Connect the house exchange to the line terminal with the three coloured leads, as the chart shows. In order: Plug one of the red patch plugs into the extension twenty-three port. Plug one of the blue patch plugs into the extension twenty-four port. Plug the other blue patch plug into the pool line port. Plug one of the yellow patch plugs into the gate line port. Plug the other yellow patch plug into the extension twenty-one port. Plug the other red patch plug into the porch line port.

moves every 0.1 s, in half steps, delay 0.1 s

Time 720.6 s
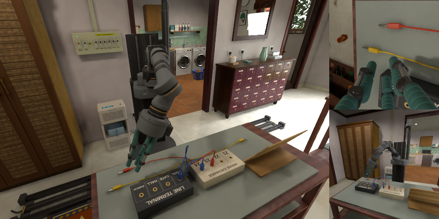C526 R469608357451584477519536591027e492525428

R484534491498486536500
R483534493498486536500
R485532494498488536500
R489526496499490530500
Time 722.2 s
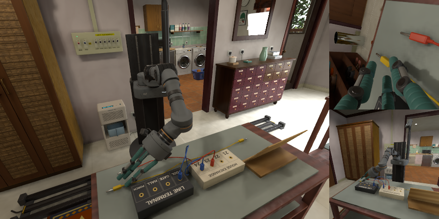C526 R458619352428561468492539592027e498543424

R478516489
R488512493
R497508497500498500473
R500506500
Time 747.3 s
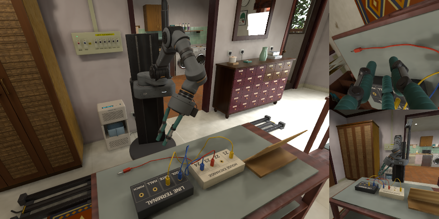C526 R492603385450582472547553570027e510507449

R447516483514474525500
R445518482513474527500
R447520481513476527500
R449524482513476527500
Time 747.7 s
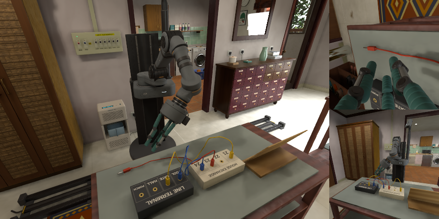C526 R479607380439574470520551584027e508512444

R452528481513476527500
R455532482514476525500
R464534483514476525500
R471534486513478522500
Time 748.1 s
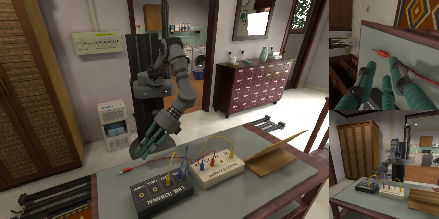C526 R470614377432565465495543590027e507519438

R482524491509482516500
R489514496506488511500
R496506499
hold
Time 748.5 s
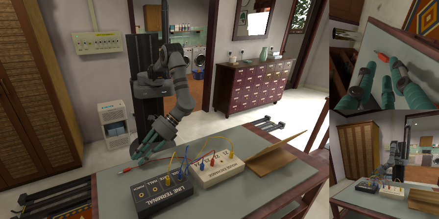C526 R468617376431562463485538591027e507523435

hold
R498500499
R491504496
R484506491
R476510486
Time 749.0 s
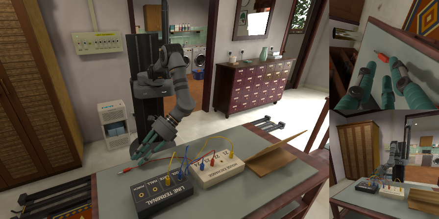C526 R466618375431562463486539591027e506524434

R470512484
R472516484
R477518487
R485516490
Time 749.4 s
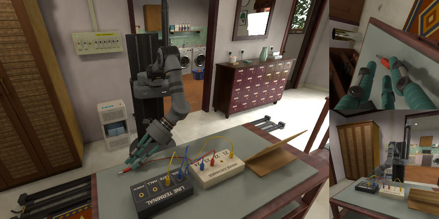C526 R461620372431562463486538591027e502527431

R491512494499500502473
hold
R500504500
hold
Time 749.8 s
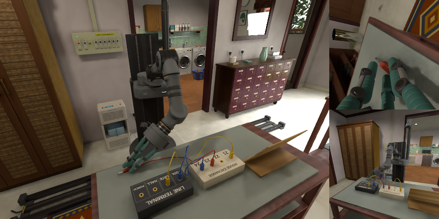C526 R459622371430561463486539591016e502528430

hold
hold
R500496500
R500488500499500497500
